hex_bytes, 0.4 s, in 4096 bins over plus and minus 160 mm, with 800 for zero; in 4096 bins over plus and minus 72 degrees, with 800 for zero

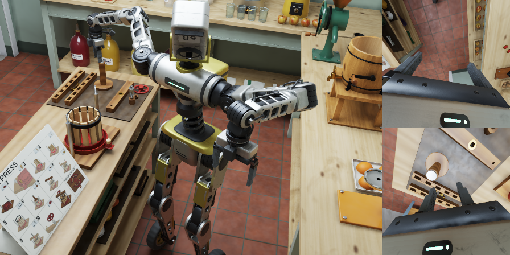R -436 1064 2003, 1 100 -1, 48 -1 -87, 50. L 167 846 922, 0 100 0, 79 0 -61, 110. Base. Camera 1273, 3 60 80, 100 -5 0

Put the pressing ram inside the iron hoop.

95C69F8D58117F58008BE800800800800800800000800800800
